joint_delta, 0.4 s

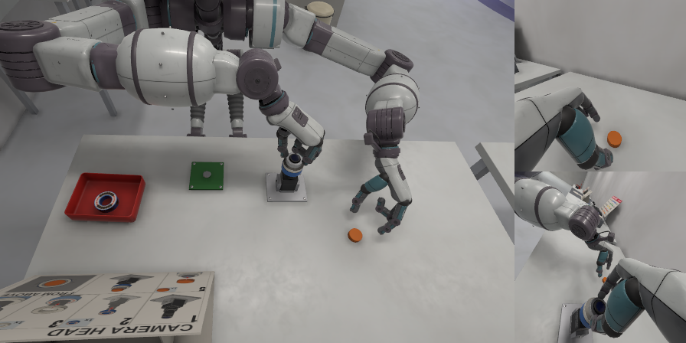R joints 143 17 -90 105 -93 56 -148, 646 236 158, 2 3 -100, 49 87 4, 24, tips 21 26 153, 23 83 155, 9 56 79. L joints 70 73 -25 115 50 -66 88, 776 439 56, 38 -39 -84, -75 -66 -3, 42, tips 21 -15 153, 21 -101 155, 9 -54 93. Torso joints 274. Camera 1071 64 720, -56 10 -83, 6 100 8

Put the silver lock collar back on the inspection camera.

R568454445534373624913485t502513498i502488497m500500500 L500499499499499500500501t500500500m500500500 T501
